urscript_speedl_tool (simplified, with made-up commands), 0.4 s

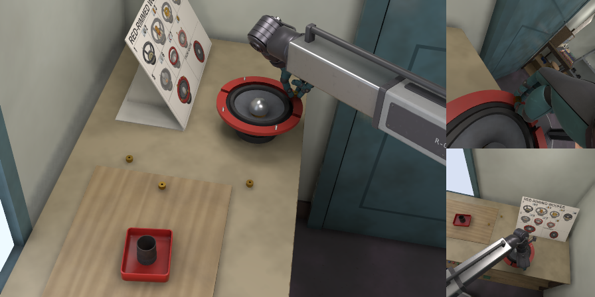R 252 946 1204, 0 100 1, 97 0 26, 7, tips 11 36 120, 24 59 122, 6 58 123, -8 29 64, -17 31 56. Base. Camera 1059, 5 70 72, 100 -7 0

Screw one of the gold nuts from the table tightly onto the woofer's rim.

speedl(in_tool([0.002, -0.002, -0.001, -0.02, 0.01, 0.69]), a=5)
rq_move(229)
set_thumb([-0.019, -0.049, 0.019])
set_index([0.006, 0.027, 0.007])
set_middle([0.003, 0.029, 0.012])
set_ring([0.000, 0.000, 0.000])
set_little([-0.003, 0.000, -0.001])
set_base([0.000, 0.000, 0.000])
